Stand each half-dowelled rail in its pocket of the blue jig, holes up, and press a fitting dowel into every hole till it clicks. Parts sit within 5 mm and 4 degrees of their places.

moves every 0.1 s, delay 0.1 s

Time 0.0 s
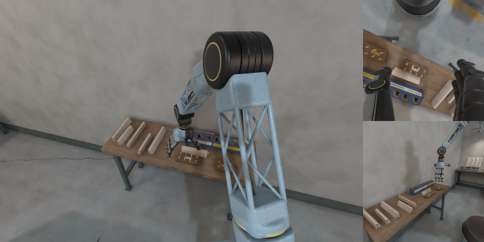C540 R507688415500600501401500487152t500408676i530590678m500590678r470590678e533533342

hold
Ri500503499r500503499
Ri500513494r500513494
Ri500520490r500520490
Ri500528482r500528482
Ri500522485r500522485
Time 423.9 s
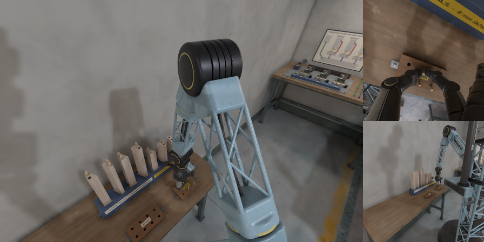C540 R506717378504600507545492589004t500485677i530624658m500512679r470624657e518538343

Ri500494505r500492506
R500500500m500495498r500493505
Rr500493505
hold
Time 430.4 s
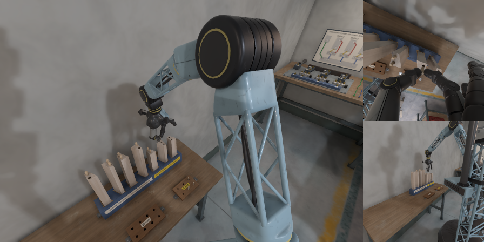C540 R475658412504600507546492589004t500483676i530610668m500510679r470611668e528525329

hold
R501503502496499500500
R501505505492499500500
R501507505492500500500
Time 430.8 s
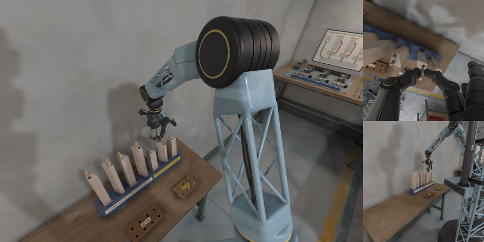C540 R475659412504600502545497589004t500483676i530610668m500510679r470611668e529527333

R501506503
R502505499
R502505500
R502504500
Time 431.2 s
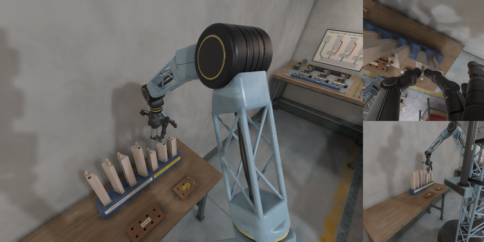C540 R476661413504600498545500589004t500483676i530610668m500510679r470611668e528529335

R500502500
R500501500
hold
hold
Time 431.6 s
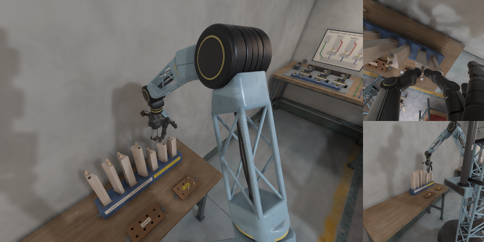C540 R476662413504600499545500589004t500483676i530610668m500510679r470611668e528529336

hold
R500501499t500508497i500501499m500487495
R500503499t500515493i500498501m500478489r500498501
R500505500t500520491i500495503m500470484r500493504
R500505500t500515494m500477489r500494504
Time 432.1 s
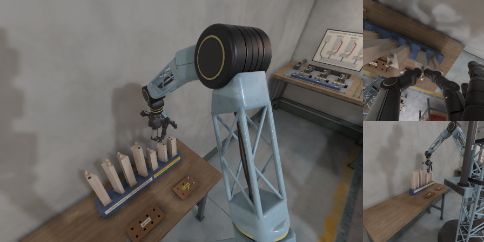C540 R476663413504600499545500589002t500485676i530610668m500510678r470610668e528530336

R500503500t500504499i500500501m500492497r500500501
R500500500t500498501i500503498m500501500r500505497
R500500500
Rt500498500m500501500
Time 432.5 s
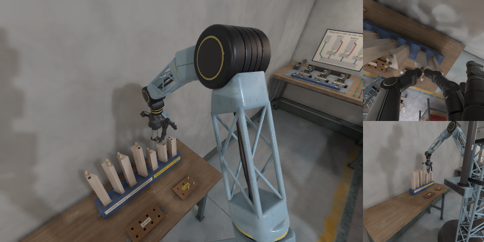C540 R476663413504600499545500589004t500484676i530610669m500511679r470609669e528530336

Rt500498500i500498501
Rt500496500i500505496m500502500
Rt500494499i500510493m500507499r500505497
R500498500t500496500i500513491r500509494
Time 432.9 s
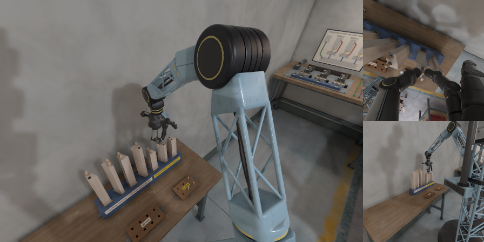C540 R476663413504600499545500589009t500481676i530603673m500513679r470611667e528530336

R500494499502500500500t500498500i500517487m500504500r500510492
R500490499505500500500t500504500i500517486m500495500r500509492
R500488499506499500500t500505500m500495500
R500489499505499500500t500505500m500494500
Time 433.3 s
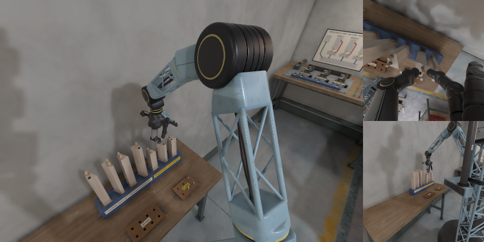C540 R476661413504600502545497589016t500478676i530614666m500517679r470620661e528528333

R500494500t500505500m500494500
R500497500501500500500t500505500m500495500
R500500500t500505500m500495500
R500502500t500505500
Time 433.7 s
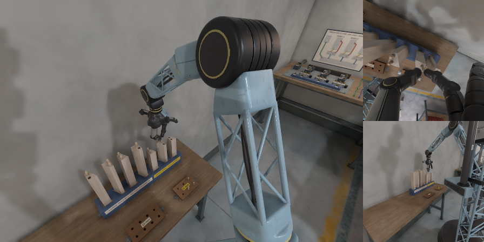C540 R475658413503600506544493589002t500484676i530619662m500510679r470624657e529526330

R500504499t500505500
R500507500t500505498i500505495m500492496r500499501
R500510500t500513494i500501499m500479490r500496504
R500512499t500506497i500493505m500488495r500493506
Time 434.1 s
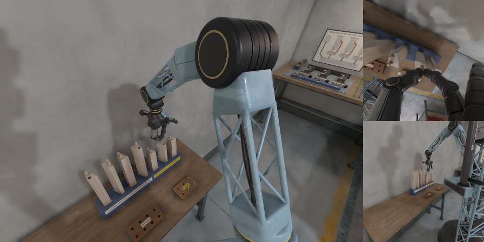C540 R475660413504600506544493589000t500489676i530619662m500507678r470624657e528527331

R500514499t500504499i500497502m500492498r500492506
R500516499500500500500t500503499i500502499r500492506
R501514499i500508494r500496503
Ri500509493m500492497r500499501
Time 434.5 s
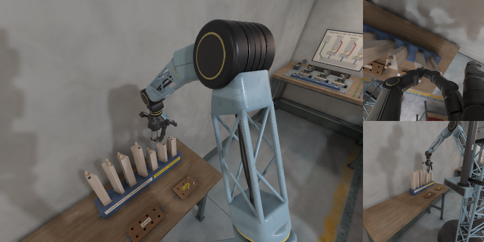C540 R475662413503600507545492589000t500489675i530610669m500507677r470616663e527527332

hold
Rr500502499
R500508500
R500500500
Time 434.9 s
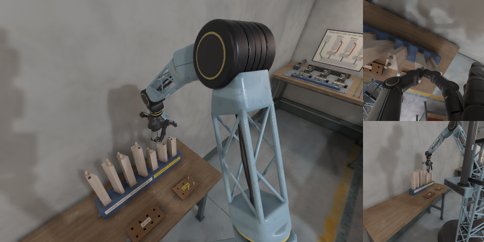C540 R475662413503600507545492589000t500489675i530617664m500507677r470616664e527527332

R502494499t500502499m500494498e505497498
R505491495t500501500i500501499m500499500e507495495
R511493490500501500500t500498500i500502498m500504500r500502499
R520500481500503500500t500495500i500505496m500508500r500505496
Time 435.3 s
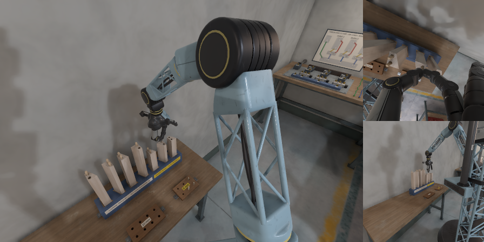C540 R476660412503600507545493589000t500489675i530616664m500506677r470617664e529526330

R528511475500504500500t500491500i500505496m500510500r500506495
R533524473500504500500m500509500
R534537474500505500500i500505495r500504497
R535548476500505500500i500505495
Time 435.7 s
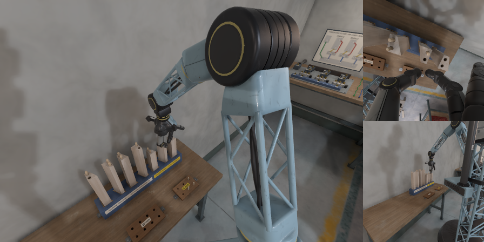C540 R488666402504600507549492587012t500481676i530620661m500517678r470623659e533522325

R535555477499505500500
R535558478500505500500r500501499
R534558478500505500500
R533555478500505500500
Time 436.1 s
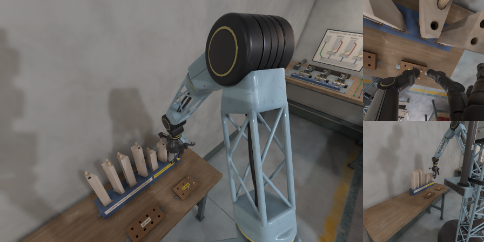C540 R502689392504600506556493583016t500479676i530624657m500519678r470623659e532527332

R530551480500505499500e491519526
R522539486
R513525491
R506512496501500500500
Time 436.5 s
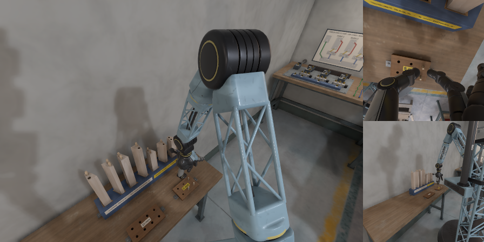C540 R512707386505600505560493580016t500479676i530624657m500519678r470623659e530532340

R503505498
R501501500
R501501500
hold
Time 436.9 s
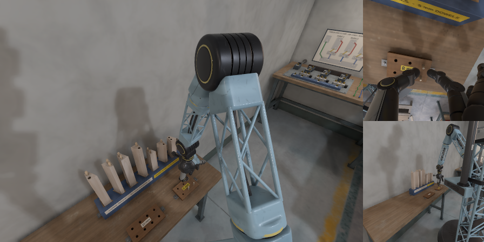C540 R514710385505600506560492580016t500479676i530624657m500519678r470623659e528534342

hold
hold
R499506500
R499512501
R500515501
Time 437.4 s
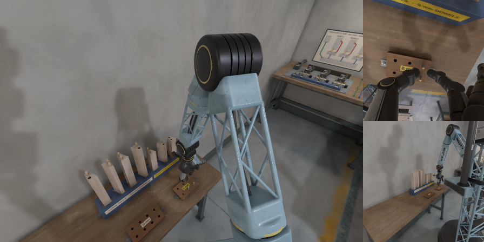C540 R514711385505600506560492580016t500479676i530624657m500519678r470623659e527535342

R501513501
R501509500
R500505500
hold
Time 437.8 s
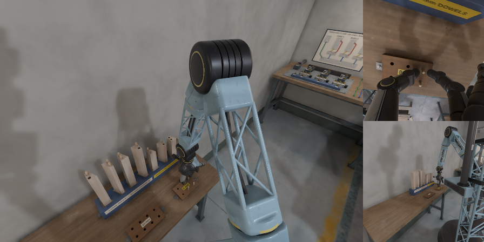C540 R514716385505600506560492580016t500479676i530624657m500519678r470623659e525538346

R500500500
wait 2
R500500501t500501500m500499500
Rt500504500m500496500
R500500501
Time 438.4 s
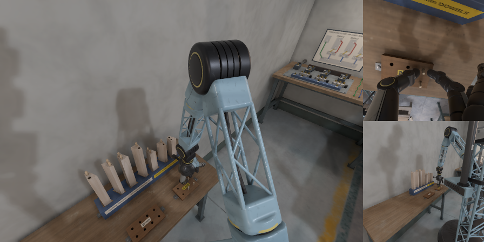C540 R514717385505600506560492580015t500480676i530624657m500518678r470623659e524539346

Rt500504500m500496500
Rt500504500m500496500
Rt500504500m500496500
Rt500504500m500496500
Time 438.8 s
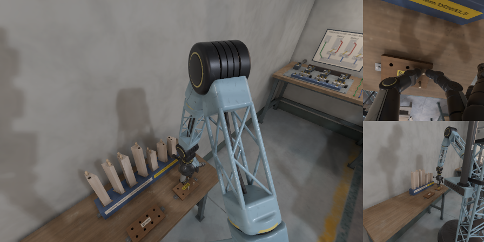C540 R514717385505600506560492580006t500484676i530624657m500514678r470623659e524539346

Rt500501499i500500501m500498499
Rt500501499i500496504m500496498r500499501
Rt500503499i500494505m500494498r500497503
Ri500493506r500496504
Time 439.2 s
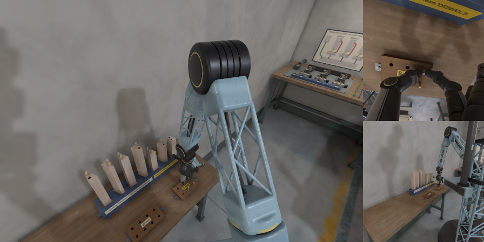C540 R514717385505600506560492580005t500485676i530624657m500513678r470623659e524539346

R500498500i500493506m500496499r500496503
R500496500i500492506r500497503
R500492500i500495503
R500488500i500499500
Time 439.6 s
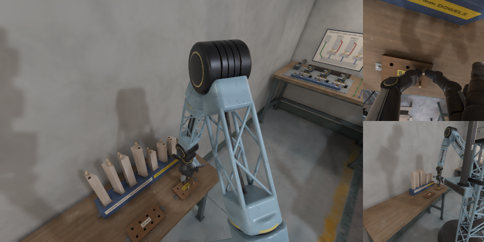C540 R514716385505600506560492580004t500485676i530614666m500513678r470616664e525538345

R499480501i500498501
R498471503r500499501
R492459511
R485451519
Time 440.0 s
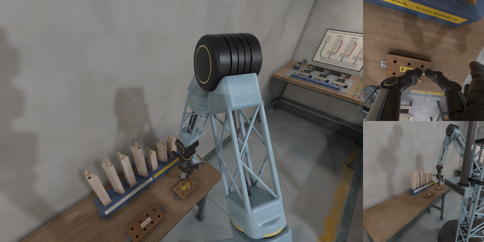C540 R513708386505600506560492580004t500485676i530612667m500513678r470617664e528533341

R479445526r500500499
R476442529e515484478
R474440531
R474440532
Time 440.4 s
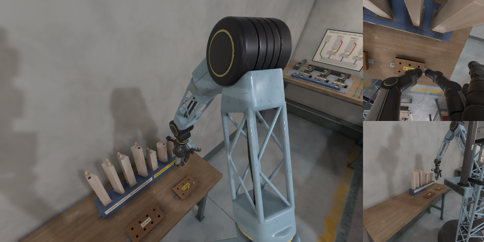C540 R506686395505600507560492580004t500485676i530611667m500513678r470614666e534525330

R474442532
R473447532
R472459534
R471472534
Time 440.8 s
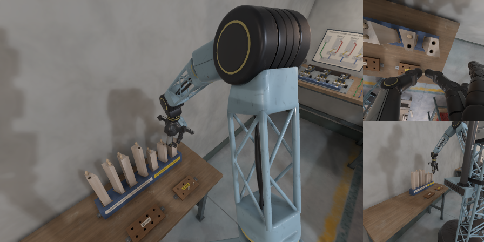C540 R494660409505600506560492580004t500485676i530611667m500513678r470611668e534522325

R474486532
R479495526
R489504515
R498509505
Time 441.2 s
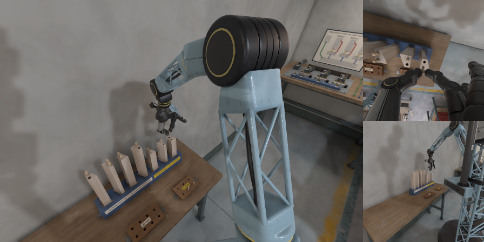C540 R485655420505600506560492580004t500485676i530611667m500513678r470611668e531526331

R502508500
R502505499
hold
R501501499
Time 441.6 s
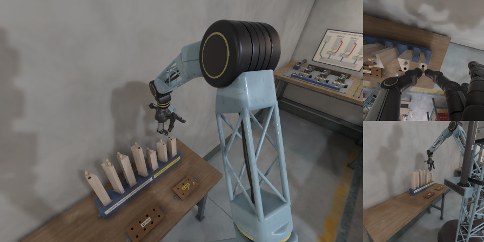C540 R485658421505600506560492580004t500485676i530611667m500513678r470611668e530527333

R501501500
hold
hold
hold
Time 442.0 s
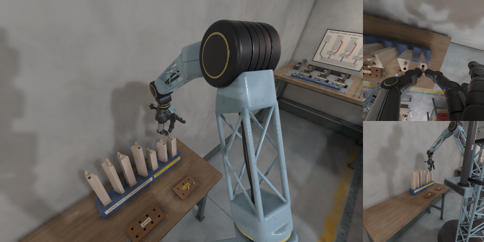C540 R485658421505600506560492580004t500485676i530611667m500513678r470611668e530527333

R499502501499500497500
R498505502499500495500
R497507502499500496500
R499505501499500498500
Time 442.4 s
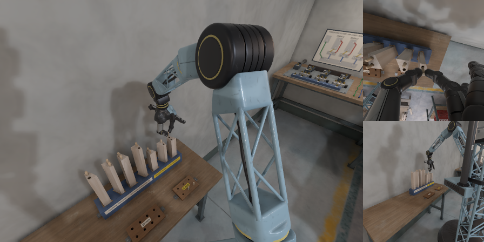C540 R485660422509599505559491580004t500485676i530611667m500513678r470611668e528529335

R502504500
R502505499
R501505499
hold
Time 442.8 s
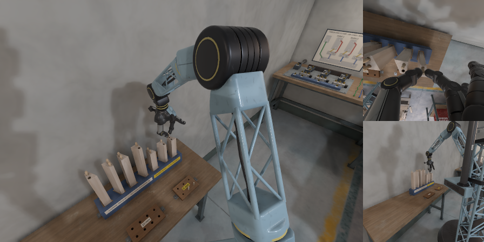C540 R485662421510599504559491580004t500485676i530611667m500513678r470611668e527530336

R500501500
hold
hold
R500501500t500505498m500493497
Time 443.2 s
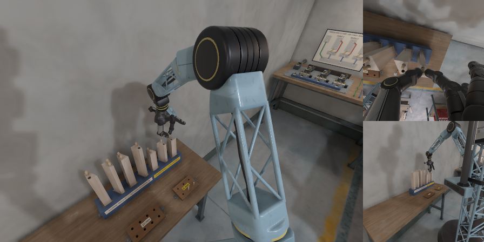C540 R485662422510599504559491580004t500485676i530611667m500513678r470611668e527530336

R500503500t500511495i500499501m500485493r500505496
R500504500t500517492i500495503m500475488r500503498
R501505500t500514494m500479490r500502499
R501502500t500504499i500499500m500493498r500501500
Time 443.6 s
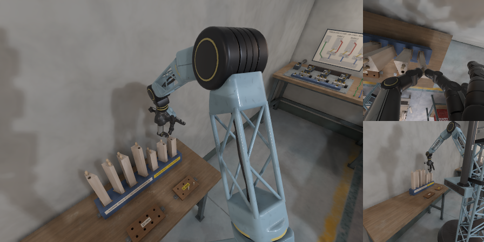C540 R485663422510599504559491580002t500487675i530609669m500512677r470612668e527530336

R500500500t500498501i500503498m500501501
hold
Rt500498500m500501500
Rt500498500m500501499
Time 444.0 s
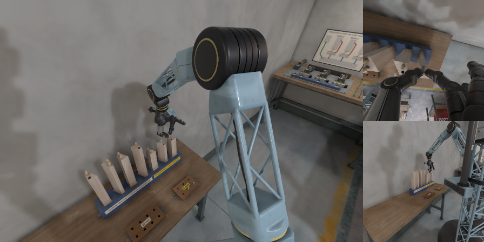C540 R485663422510599504559491580005t500485676i530610668m500514678r470611668e527530336

Rt500496500m500503499
Rt500496500m500504500
R501498500i500503498m500503500r500503498
R501493500501500502500i500509494r500508494
R501489500501500503500t500504500i500514489m500497500r500514489
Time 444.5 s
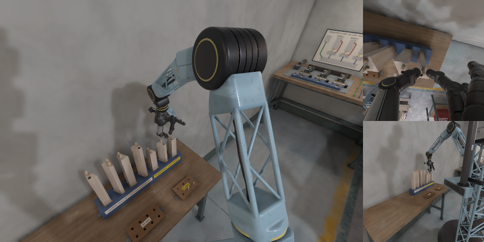C540 R485663422510599504559491580013t500481676i530611667m500517678r470612668e528530336

R502487499501500504500t500505500m500496500
R501490500501500504500t500505500m500496500
R501494500t500505500m500495500
Rt500505500m500496500
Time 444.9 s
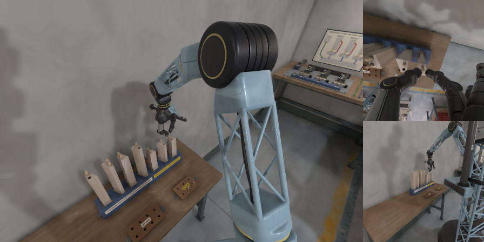C540 R485658422504600506560492580006t500485676i530624657m500514678r470622659e530527333

Rt500505500m500496500
R500502500t500505500m500495500
R500504500t500505498i500499501m500492497r500501499e502502504
R499508500t500515493i500496504m500477489r500498501
